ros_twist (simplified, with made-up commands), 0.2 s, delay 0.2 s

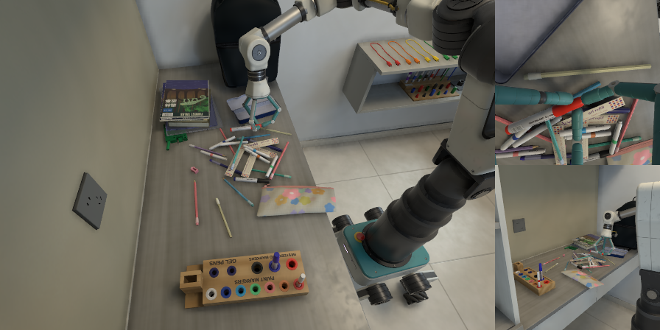R 438 -415 16, 1 26 -97, -45 86 23, 13, tips 0 -13 167, 11 6 168, -12 6 167. Base. Camera 622 250 697, -12 -60 -79, -97 23 -3

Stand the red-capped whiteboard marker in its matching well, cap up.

twist: {linear: {x: 0.002, y: 0.044, z: 0.193}, angular: {x: 0.03, y: -0.25, z: -0.14}}
gripper: {position: 0.010}
thumb: {thumb_x: 0.000, thumb_y: 0.000, thumb_z: 0.000}
index: {index_x: 0.002, index_y: -0.003, index_z: -0.005}
middle: {middle_x: 0.000, middle_y: 0.000, middle_z: 0.000}
cmd_vel: {linear: {x: 0.000, y: 0.000}, angular: {z: 0.00}}
